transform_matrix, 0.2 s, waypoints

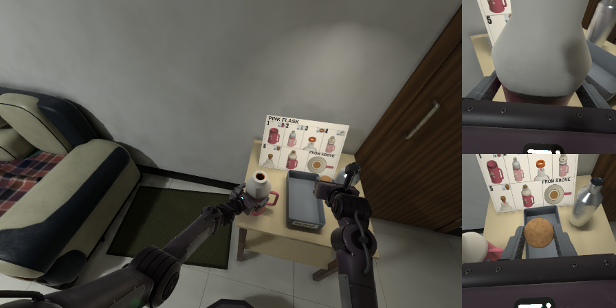R 530 -306 337, 78 -14 -60, -18 -98 0, 42. L 599 -87 139, 70 -64 -31, -68 -73 0, 105. Base. Camera 134 3 905, 67 4 -74, 5 -100 0
right matrix: 0.594 -0.181 0.784 0.530 -0.109 -0.984 -0.144 -0.306 0.797 0.000 -0.603 0.337; gripper: 0.042
left matrix: 0.227 -0.678 0.699 0.599 -0.212 -0.735 -0.644 -0.087 0.951 -0.001 -0.310 0.139; gripper: 0.105
base: 0.000 0.000 0.000

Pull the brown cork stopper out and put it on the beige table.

right matrix: 0.568 -0.275 0.775 0.514 -0.163 -0.961 -0.221 -0.354 0.806 -0.001 -0.591 0.317; gripper: 0.032
left matrix: 0.226 -0.679 0.698 0.599 -0.208 -0.734 -0.646 -0.087 0.952 0.000 -0.307 0.140; gripper: 0.094
